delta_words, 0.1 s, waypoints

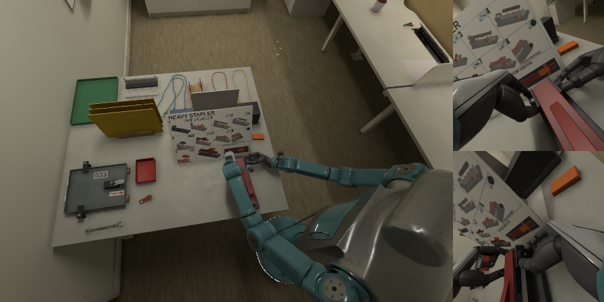R 158 1061 438, -96 0 -27, -23 57 79, 10, tips 13 29 124, 16 63 125, 7 45 63. L 80 1055 417, 16 99 4, 27 0 -96, 8, tips 17 -31 124, 17 -63 125, 7 -45 63. Base. Camera 1966, 4 91 42, 100 -5 0

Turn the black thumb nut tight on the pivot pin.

R down 1 tipnear 4 tipright 1 close 10t506521493i502484494m500500500 L right 1 tipaway 0 close 8t502476491i503525490m500501501 B500501500
